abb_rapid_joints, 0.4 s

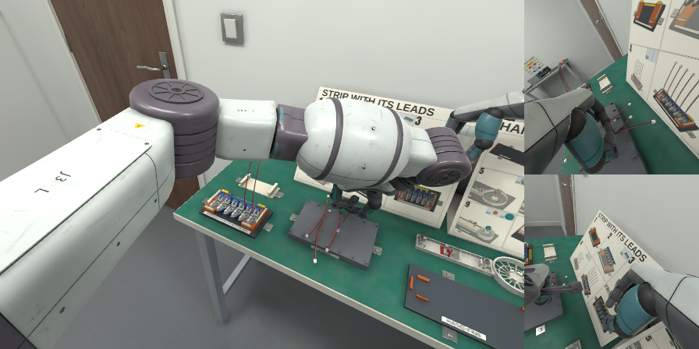R joints 91 60 -40 93 84 -84 13, 764 -381 197, -24 20 -95, 94 31 -17, 14, tips 21 40 153, 30 75 154, 6 75 154. L joints 121 -2 -101 82 71 -111 147, 714 -168 53, 0 0 -100, -42 -91 0, 0, tips 24 -50 133, 28 -65 135, 9 -54 85. Torso joints 365. Base. Camera 243 8 528, 79 8 -61, 10 -100 0
T_ROB_R: MoveAbsJ [91.4,59.6,-39.8,93.0,84.4,-84.0,13.0], vmax, fine, tool0;
T_ROB_R: g_MoveTo 14.5;
T_ROB_R: Set_thumb [21.4,40.2,153.5];
T_ROB_R: Set_index [29.8,75.0,154.2];
T_ROB_R: Set_middle [5.9,75.1,154.3];
T_ROB_L: MoveAbsJ [121.4,-1.5,-100.5,82.0,71.4,-111.1,147.1], vmax, fine, tool0;
T_ROB_L: g_MoveTo 0.0;
T_ROB_L: Set_thumb [24.3,-49.8,133.0];
T_ROB_L: Set_index [28.5,-64.6,135.0];
T_ROB_L: Set_middle [8.9,-54.4,85.1];
Set_torso [365.0];
Set_base [0.0,0.0,0.0];

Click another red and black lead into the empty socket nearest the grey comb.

T_ROB_R: MoveAbsJ [91.4,59.6,-39.8,93.1,84.5,-84.0,13.0], vmax, fine, tool0;
T_ROB_R: g_MoveTo 14.2;
T_ROB_R: Set_thumb [21.6,40.2,153.5];
T_ROB_R: Set_index [29.7,75.9,154.6];
T_ROB_R: Set_middle [5.9,74.7,154.6];
T_ROB_L: MoveAbsJ [119.6,-1.8,-101.4,81.3,69.9,-110.0,147.3], vmax, fine, tool0;
T_ROB_L: Set_thumb [24.9,-52.3,131.7];
T_ROB_L: Set_index [28.7,-62.7,134.1];
T_ROB_L: Set_middle [8.9,-54.2,85.2];
Set_base [0.1,0.0,0.0];
